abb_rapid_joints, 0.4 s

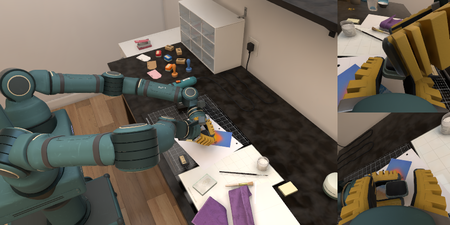R joints 34 61 37 113 16 -49 138, 656 -149 869, 84 7 -54, -13 -94 -33, 61. L joints 19 108 78 47 140 -61 -91, 657 -133 822, -13 -93 -33, -99 14 0, 32. Torso joints 105. Camera 296 -803 1631, 24 71 -66, 92 -39 -9
T_ROB_R: MoveAbsJ [34.1,61.4,37.3,112.8,16.1,-48.7,137.9], vmax, fine, tool0;
T_ROB_R: g_MoveTo 60.5;
T_ROB_L: MoveAbsJ [19.4,108.5,78.3,47.1,139.9,-61.2,-91.1], vmax, fine, tool0;
T_ROB_L: g_MoveTo 31.6;
Set_torso [104.8];

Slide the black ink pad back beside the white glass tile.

T_ROB_R: MoveAbsJ [33.9,64.6,36.5,111.3,13.9,-49.9,138.2], vmax, fine, tool0;
T_ROB_R: g_MoveTo 59.3;
T_ROB_L: g_MoveTo 22.5;
